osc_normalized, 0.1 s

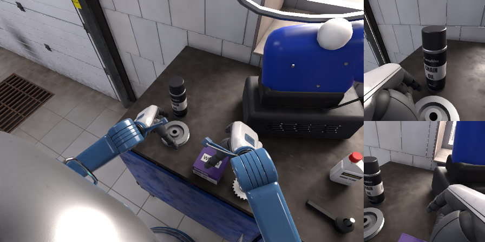R 515 -80 989, 1 47 -89, 100 0 1, 93, tips 21 -11 176, 22 144 177, 9 62 106, -14 57 94, -30 55 85. L 529 142 919, 34 -33 -88, -70 -71 0, 95, tips 22 13 176, 22 -145 177, 9 -62 106, -14 -57 94, -31 -55 85. Camera 156 -217 1673, 46 36 -81, 52 -85 -9

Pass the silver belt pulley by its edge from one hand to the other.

[0.000, 0.000, 0.000, 0.000, 0.000, 0.000, -0.36, 0.000, 0.000, 0.000, 0.000, 0.000, 0.000, 0.000, 0.000, 0.000, 0.000, 0.000, 0.000, 0.000, 0.000, 0.000, 0.002, -0.001, -0.014, 0.000, 0.000, 0.000, -0.40, 0.000, 0.000, 0.000, 0.000, 0.000, 0.000, 0.000, 0.000, 0.000, 0.000, 0.000, 0.000, 0.000, 0.000, 0.000]
